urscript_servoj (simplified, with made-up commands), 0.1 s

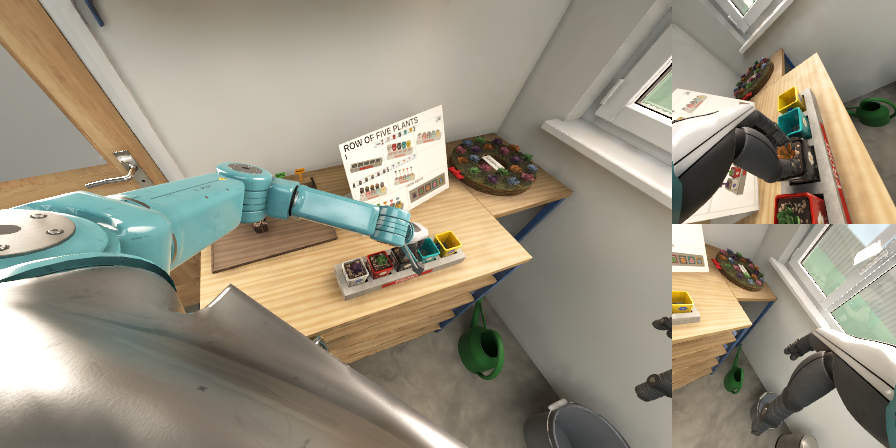R joints 25 50 -16 144 35 -113 61, 370 -291 293, 0 0 -100, 95 -31 0, 96, tips 15 -12 123, 21 106 124, 4 106 125. L joints 58 26 -87 94 25 -60 65, 485 59 91, 0 -1 -100, -96 28 -1, 11, tips 15 -30 124, 21 -56 125, 4 -57 125. Torso joints 464. Base. Head 32 52. Camera 91 40 654, 53 33 -78, 53 -85 0
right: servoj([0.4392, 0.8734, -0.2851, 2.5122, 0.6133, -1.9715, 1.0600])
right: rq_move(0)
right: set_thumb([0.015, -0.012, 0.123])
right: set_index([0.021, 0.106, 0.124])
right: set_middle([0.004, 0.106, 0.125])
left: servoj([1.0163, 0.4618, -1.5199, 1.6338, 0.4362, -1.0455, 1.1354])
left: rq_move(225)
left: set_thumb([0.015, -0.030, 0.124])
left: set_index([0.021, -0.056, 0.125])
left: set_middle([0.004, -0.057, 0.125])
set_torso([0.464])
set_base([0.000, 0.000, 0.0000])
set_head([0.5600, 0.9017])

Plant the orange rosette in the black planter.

left: servoj([1.0121, 0.4600, -1.5205, 1.6292, 0.4307, -1.0414, 1.1370])
left: rq_move(255)
left: set_thumb([0.016, -0.040, 0.121])
left: set_index([0.021, -0.049, 0.123])
left: set_middle([0.004, -0.055, 0.124])
set_base([0.000, 0.000, 0.0002])
set_head([0.5589, 0.9017])
